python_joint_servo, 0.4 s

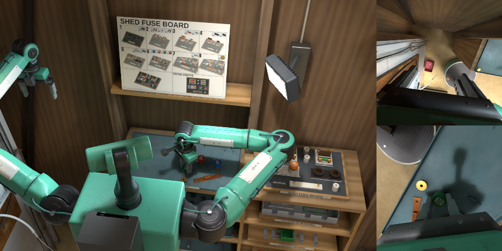R joints 97 37 -97 122 -87 85 130, 458 -110 34, 0 -1 -100, 72 70 0, 33. L joints 151 63 -124 89 115 -112 24, 499 478 341, 0 0 -100, 0 -100 0, 110. Torso joints 498. Base. Camera -673 -312 1387, 71 12 -69, 15 -99 -2
right.servo_j([1.691, 0.644, -1.686, 2.131, -1.519, 1.491, 2.277])
right.gripper.move(0.033)
left.servo_j([2.628, 1.094, -2.157, 1.562, 2.013, -1.955, 0.416])
left.gripper.move(0.110)
torso.move(0.498)
base.move(0.000, 0.000, 0.000)

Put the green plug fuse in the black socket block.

right.servo_j([1.739, 0.669, -1.638, 2.132, -1.446, 1.540, 2.143])
right.gripper.move(0.000)
left.servo_j([2.628, 1.094, -2.157, 1.563, 2.013, -1.955, 0.417])
